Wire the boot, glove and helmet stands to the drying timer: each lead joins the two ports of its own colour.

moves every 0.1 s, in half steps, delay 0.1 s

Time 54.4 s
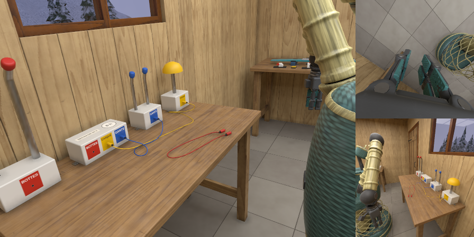C522 R659613538499600500484500401031e601470476

hold
hold
B500500501
B500500508
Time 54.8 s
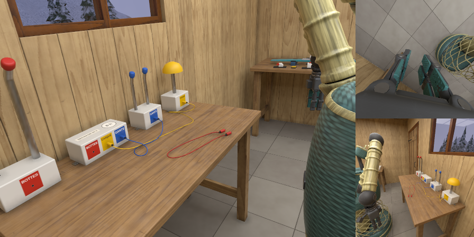C522 R661614538500600500484500401031e601470477

B499500519
B498500530
R498498499 B497500540
B496500550
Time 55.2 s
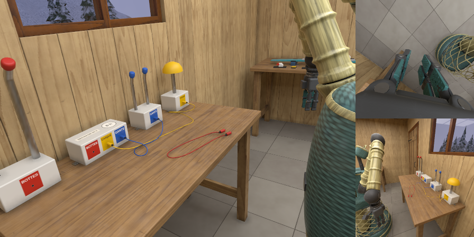C522 R652614539500600500489500401031e596470475

R498500499 B496500559
R498500499 B496500565
B495500570
R498498499 B495500574
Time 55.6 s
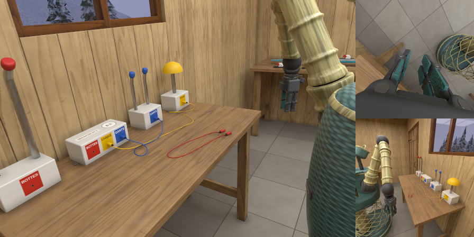C522 R625614540500600500507500400031e581470468

R499498498 B495500577
B495500577
B495500575
B496500571
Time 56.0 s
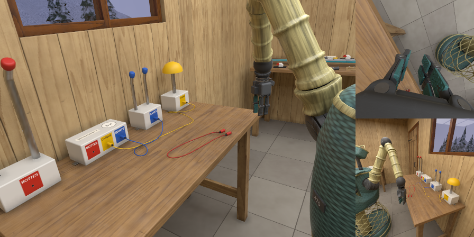C522 R589614534500600500530500405031e563471453

B496500565
B496500559
B497500551
B498500541
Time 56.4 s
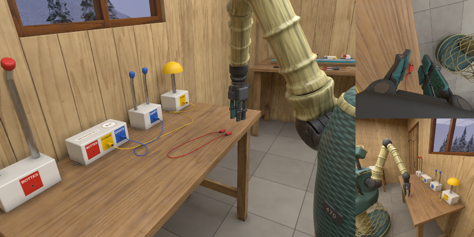C522 R559614522500600500548500413031e550471438

R502500501 B498500530
B499500519
hold
R502498499
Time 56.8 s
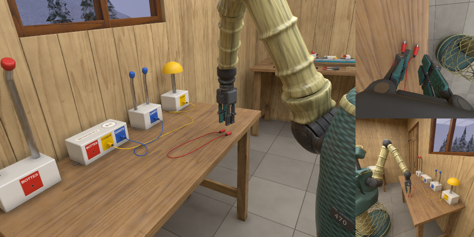C522 R546614515500600500557500418031e545470430

hold
hold
R500500500
hold
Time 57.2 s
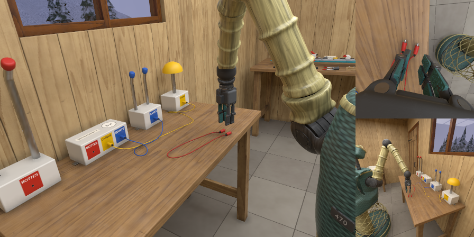C522 R546614515500600500557500418031e546470430

hold
hold
R499512498
R497526497500498500500
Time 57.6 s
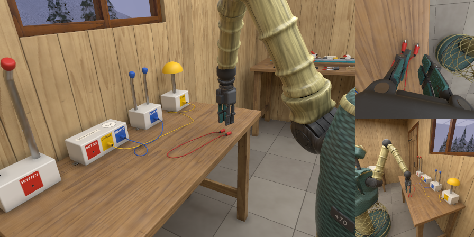C522 R546614515500600500557500418031e546470430

R495536497
R495540497500498500500
R497534497500498500500
R497524497
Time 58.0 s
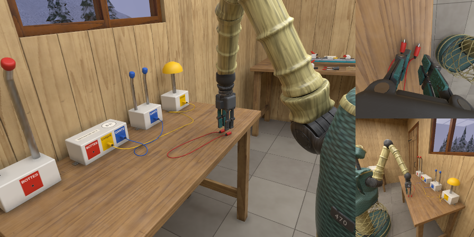C522 R545621514500600500558500418031e544472437

R499512496
hold
hold
hold
hold
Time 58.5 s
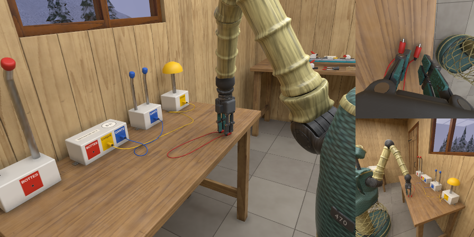C522 R545625514500600500558500419031e544472440

R500502500500504500496
R500506500500512500500
R500510500502516499500
R500510500502512499500
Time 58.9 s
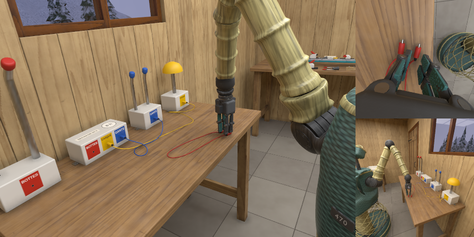C522 R545626514500600500553500416027e543473440

R502510499500506500500
R502510499
R500510500
R499510498
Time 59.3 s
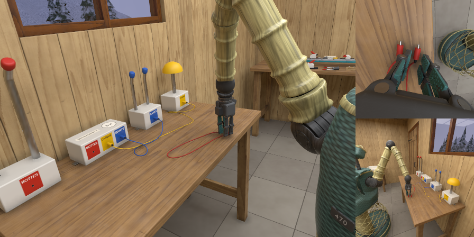C522 R545628514500600500550500413027e541474441

R499510498
R500510500
R500510500
R502510499
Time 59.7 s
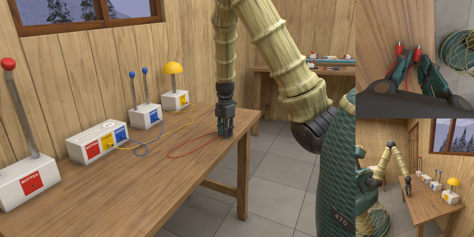C522 R545631514500600500550500413027e541474444

R502510499
R500500500
hold
hold
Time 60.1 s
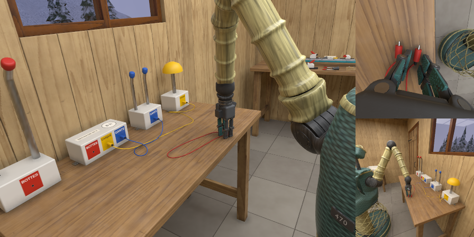C522 R545631514500600500550500413027e541475445

hold
hold
hold
R502500499500500500474
R502498499
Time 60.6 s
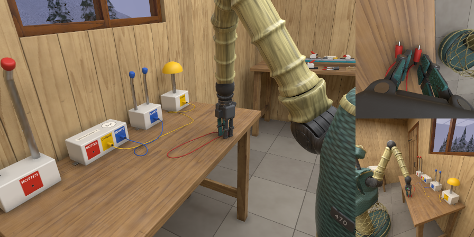C522 R545631514500600500550500413026e541475445

hold
hold
hold
hold
R497482497
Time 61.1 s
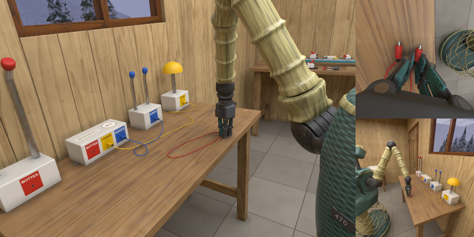C522 R545631514500600500550500413013e541475445

R490462494
R469446486500496500500
R446444476500490500500
R420456464500480500500
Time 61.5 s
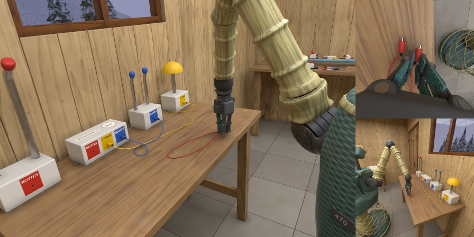C522 R542624513500600500551500414013e540473436

R403472458500468500500
R399486457500456500500
R399496457498448501500
R398500455498446501500
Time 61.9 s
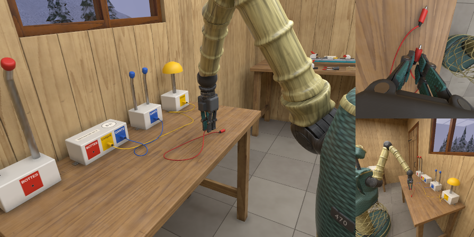C522 R522617505501600501569500428013e538474420

R398500455499446502500
R399500457501444502500
R399502457501444502500
R398502455498444501500
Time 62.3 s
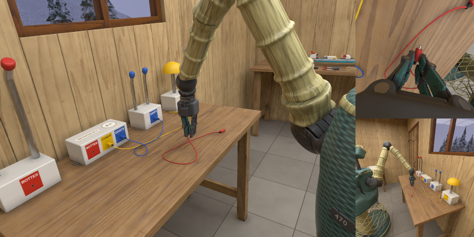C522 R497617494501600501594499467013e536475417

R399502457498444501500
R399502457499446502500
R399502457499446502500
R399500457501444502500e476516511
